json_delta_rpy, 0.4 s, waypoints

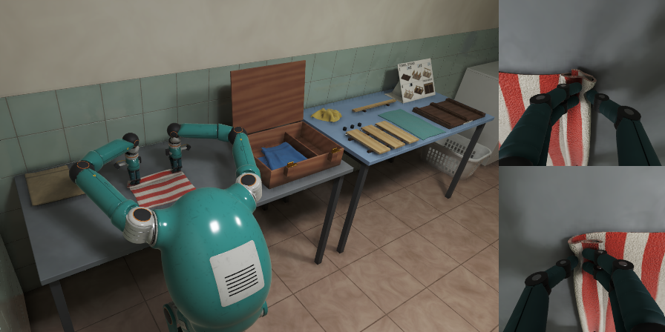R 597 -117 32, 10 -1 -99, -99 1 -10, 5, tips 0 -14 147, 12 9 148, -12 8 148. L 591 99 31, 9 1 -100, 100 0 9, 8, tips 0 15 147, 12 -8 147, -12 -11 148. Base. Camera -911 523 1153, 67 -49 -55, -55 -83 8

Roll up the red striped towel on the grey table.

{"right": {"position": {"x": -2.3, "y": 0.2, "z": 9.0}, "rotation": {"roll": -0.2, "pitch": -15.0, "yaw": 0.0}, "grip": 0.00, "thumb": {"thumb_x": 0.0, "thumb_y": 9.5, "thumb_z": -4.2}, "index": {"index_x": 0.0, "index_y": -8.1, "index_z": -2.9}, "middle": {"middle_x": 0.0, "middle_y": -7.5, "middle_z": -3.9}}, "left": {"position": {"x": -3.2, "y": 0.4, "z": 8.6}, "rotation": {"roll": -0.5, "pitch": -14.8, "yaw": 0.1}, "grip": 0.00, "thumb": {"thumb_x": 0.0, "thumb_y": -7.0, "thumb_z": -3.0}, "index": {"index_x": 0.0, "index_y": 6.1, "index_z": -1.8}, "middle": {"middle_x": 0.0, "middle_y": 5.0, "middle_z": -2.3}}, "base": {"forward": -0.1, "left": 0.0, "turn_left": 0.0}}
